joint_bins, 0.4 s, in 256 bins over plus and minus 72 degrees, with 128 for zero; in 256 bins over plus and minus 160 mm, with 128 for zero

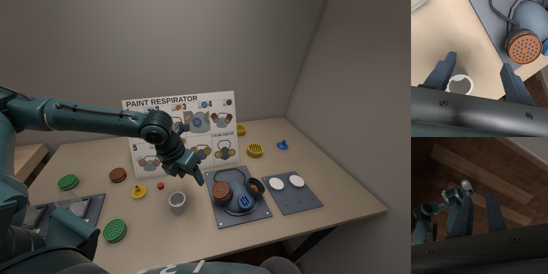R joints 100 98 -94 129 -88 96 -134, 291 -402 1004, -1 -2 -100, -24 -97 2, 19. L joints 100 66 -109 132 82 -62 58, 371 194 952, 18 -25 -95, -17 -96 22, 66. Torso joints 413. Base. Head 23 38. Camera 109 34 1353, 72 31 -62, 39 -92 0

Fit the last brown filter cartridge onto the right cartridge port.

128 128 128 128 128 127 128 44 129 154 128 122 135 115 100 153 130 128 128 128 128 128
